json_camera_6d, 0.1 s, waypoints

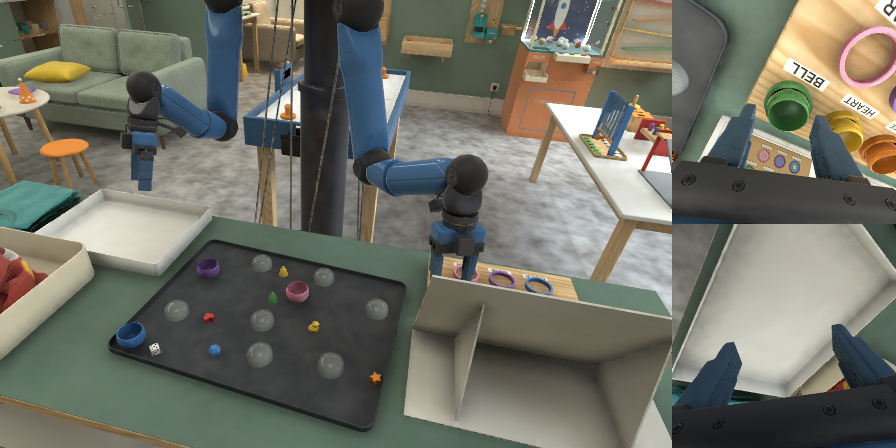R -486 -108 1026, -16 95 28, 55 32 -77, 94. L 235 114 848, -2 92 40, 99 -3 12, 57. Base. Camera 625, 4 -84 -55
{"right": {"position": [-0.486, -0.108, 1.026], "rotation": [0.821, -0.024, 0.571, 0.547, 0.320, -0.773], "gripper": 0.094}, "left": {"position": [0.235, 0.114, 0.848], "rotation": [-0.119, -0.396, 0.910, 0.993, -0.026, 0.119], "gripper": 0.057}, "base": [0.000, 0.000, 0.000]}

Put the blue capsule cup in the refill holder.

{"right": {"position": [-0.486, -0.109, 1.026], "rotation": [0.823, -0.031, 0.568, 0.546, 0.320, -0.774], "gripper": 0.094}, "left": {"position": [0.182, 0.103, 0.827], "rotation": [-0.035, -0.388, 0.921, 0.999, 0.021, 0.046], "gripper": 0.060}, "base": [0.000, 0.000, 0.000]}
